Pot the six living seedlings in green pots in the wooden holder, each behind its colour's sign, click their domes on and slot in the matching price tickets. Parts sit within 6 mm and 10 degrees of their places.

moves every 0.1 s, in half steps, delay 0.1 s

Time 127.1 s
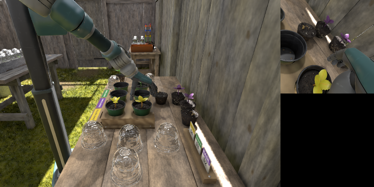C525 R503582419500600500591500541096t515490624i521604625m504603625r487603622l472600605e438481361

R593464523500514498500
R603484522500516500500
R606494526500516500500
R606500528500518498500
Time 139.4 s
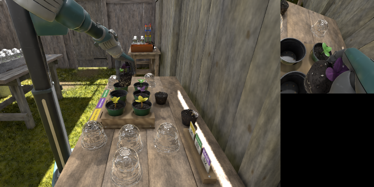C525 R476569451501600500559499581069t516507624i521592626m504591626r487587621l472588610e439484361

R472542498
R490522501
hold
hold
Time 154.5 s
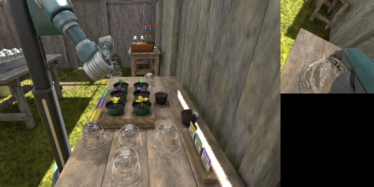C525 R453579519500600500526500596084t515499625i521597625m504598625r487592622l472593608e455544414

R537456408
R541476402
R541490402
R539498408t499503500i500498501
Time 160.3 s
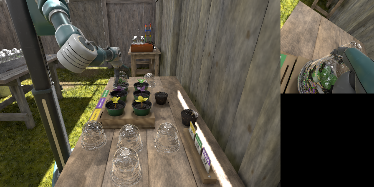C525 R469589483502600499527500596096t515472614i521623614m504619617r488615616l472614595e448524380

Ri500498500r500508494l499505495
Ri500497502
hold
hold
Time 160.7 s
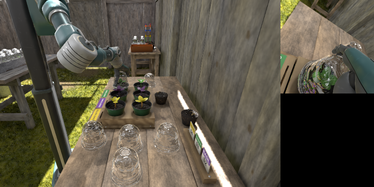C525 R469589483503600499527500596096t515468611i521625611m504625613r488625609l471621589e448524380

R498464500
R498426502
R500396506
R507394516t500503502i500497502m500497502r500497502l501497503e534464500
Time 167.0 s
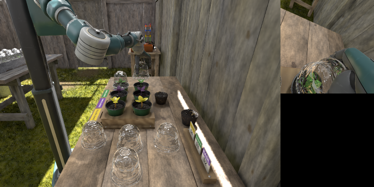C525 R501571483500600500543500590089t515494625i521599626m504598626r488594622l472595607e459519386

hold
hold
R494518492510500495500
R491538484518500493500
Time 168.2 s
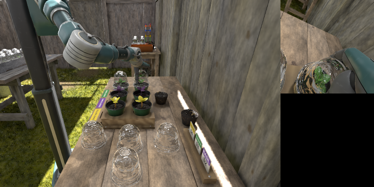C525 R501583482505599514543485589089t515494625i521599626m504598626r488594622l472595607e452521381

R503508514478498509500
R501512510480500509500
R498518506488500507500
R496524500
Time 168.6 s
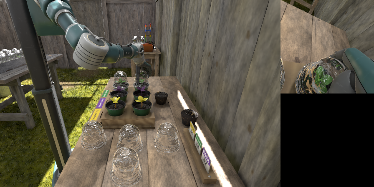C525 R502585483499600501543500590090t515494625i521599626m504598626r488594622l472595607e457524387

R496534496498500500500
R496542496
R496546498
R496548496
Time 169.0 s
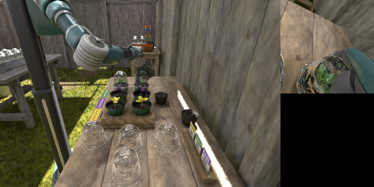C525 R502588483499600500543500590094t515491624i521600625m504599625r488594622l472595607e457525389

R496546496
hold
hold
R494522494t500507502m500498500
R494498494t500508502i500498501
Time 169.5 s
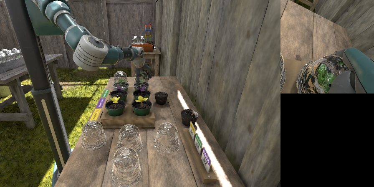C525 R502589483499600500543500590095t515489623i521600625m504599625r488594622l472595607e457526389

R494480496i500497501
R496466498
R494468500
R494482502
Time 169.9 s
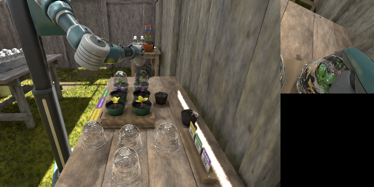C525 R502587483498600499543502590093t515492624i521601625m504600625r488594622l472595607e457524388

hold
hold
hold
hold
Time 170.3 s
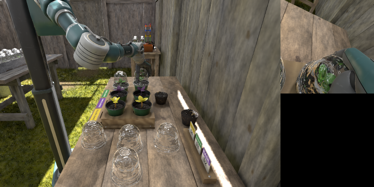C525 R501584483498600499543501590093t515492624i521601625m504600625r488594622l472595607e457523387

R496496502
hold
R496496502
hold
hold
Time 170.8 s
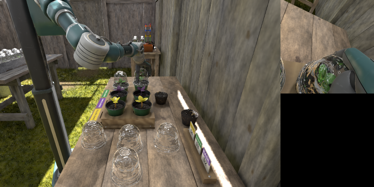C525 R501584483498600500543501590093t515492624i521601625m504600625r488594622l472595607e457523387

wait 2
R498512500
R498524502t500503501i500498501l501499501
R496524502t500501500i500499500m500499500l500500501
R498514502t500501500i500499500m500501500l500501500
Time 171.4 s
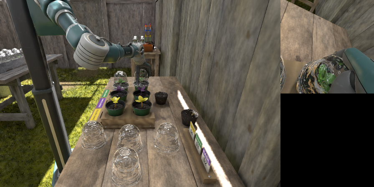C525 R501586483498600500543501590094t515492624i521602625m504600625r488594622l472595607e457524388

R498506500t500501500i500501500m500502500r500502500
Rt500498500m500502500r500503500l500503499
Rt500497500i500502500m500503500r500503500l500503499
Rt500496499i500503499m500506500r500507500l500505497
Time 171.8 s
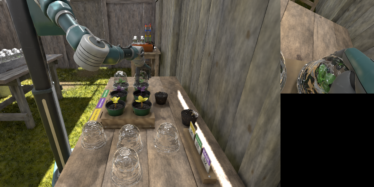C525 R501588483498600500543501590096t514490623i521605625m504601625r488596622l472596607e457525388

Rt501491495i500508495m500511496r500516496l500510494
Rt501484491i500514490m500515492r500521492l500517489
Rt500480486i500518486m500515490r500519490l499518486
Rt499487490i500513489m500511492
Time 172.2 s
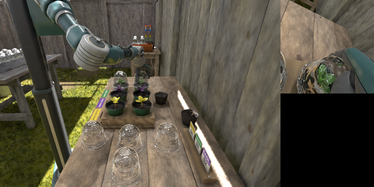C525 R501588483498600500543501591096t515482620i521611622m504610623r488608620l472604602e457525388

Rt500497497i500505496m500507495r500507495
hold
Rl499504497
Rt500501501
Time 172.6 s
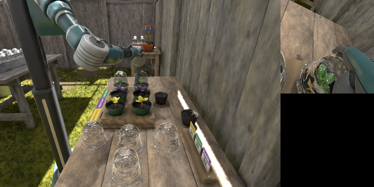C525 R501588483498600500543501590096t515467611i521625611m503625613r488625610l472616593e457525388

Rl499503496
R496482500
R496452500
R498422500
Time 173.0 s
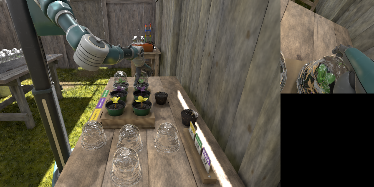C525 R501587483498600500543501591096t515469612i521625611m503625613r488625609l471620589e457525388

R496406498l500501500
R493408478500504500500t500506503i500495504m501494504r500494505l501500501
R491424448500510500500t500511506i500489508m501489508r500488508l501494506
R490450418500516500500t500511507i500488509m500488509r500487509l501490510
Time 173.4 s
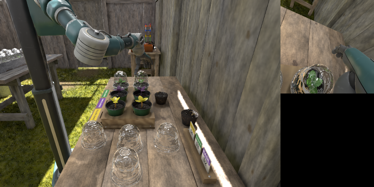C525 R501570481499600500544501590096t515470612i521624612m504624614r488624611l471621588e458518384

R489476404500520500500i500488508m500488508r500488507l501490509
R488498398500522500500i500493504m500494503r500495503l501490508
R489514400500520500500t500502501i500494503m500495502r500496502l500496503
R489530412500518500500t500505502l500495503
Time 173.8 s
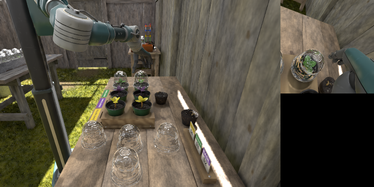C525 R500564463499600500555500584096t515481620i521610623m504609624r488609620l472609599e449504370

R490548434500514500500t500500499i500498501m500499501
R494548460498510500500t500501500i500497501m500498501
R497528482t500503502i501500500m500499500
Rt500503502i500502499
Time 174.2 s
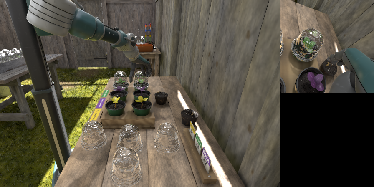C525 R498572448499600500563500578096t515483620i521604625m504607625r488607621l473601604e443494364

Rt500503502i500503499
hold
hold
B498497500
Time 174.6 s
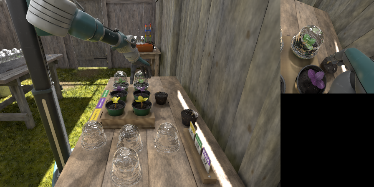C525 R498573448500600500564500577096t515487623i521605625m504606625r488607621l473601604e443494364

B496492500
B492484500
B489478500
B486472500
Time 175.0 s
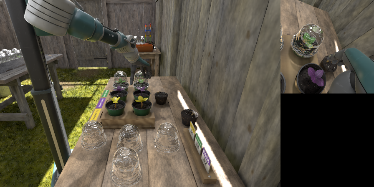C525 R498573445500600500563501577096t515487623i521606624m504606625r488607621l473601604e442494361

B483467500
B481462500
B479457501
B478454501
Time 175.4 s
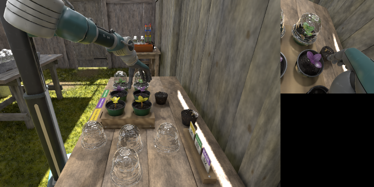C525 R496573430499600500563501577096t515487623i521606624m504606625r488607621l473601604e441494347

R498500502 B476451501
B475450500
B474449500
B474448500
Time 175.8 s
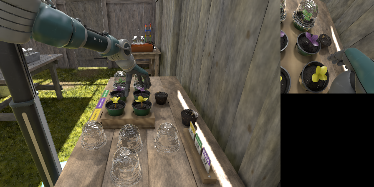C525 R494573409499600500563501577096t515487623i521606624m504606625r488607621l473601604e439494326

B474448501
B475450501
B476452501
B477455500
